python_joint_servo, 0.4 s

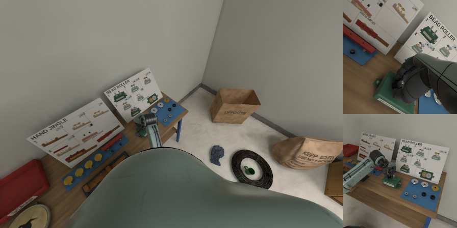R joints -5 2 114 16 -83 -26, 548 115 68, 1 -2 -100, 83 56 0, 25, tips 20 30 149, 32 75 150, 9 75 149, -14 52 67. Torso joints 679. Camera 100 -16 842, 55 -12 -82, -21 -98 0
arm.servo_j([-0.091, 0.036, 1.991, 0.280, -1.441, -0.458])
arm.gripper.move(0.025)
arm.move_thumb(0.020, 0.030, 0.149)
arm.move_index(0.032, 0.075, 0.150)
arm.move_middle(0.009, 0.075, 0.149)
arm.move_ring(-0.014, 0.052, 0.067)
torso.move(0.679)

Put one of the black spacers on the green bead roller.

arm.servo_j([-0.098, 0.046, 2.022, 0.265, -1.478, -0.437])
arm.gripper.move(0.029)
arm.move_thumb(0.020, 0.028, 0.149)
arm.move_index(0.032, 0.077, 0.150)
arm.move_middle(0.009, 0.076, 0.149)
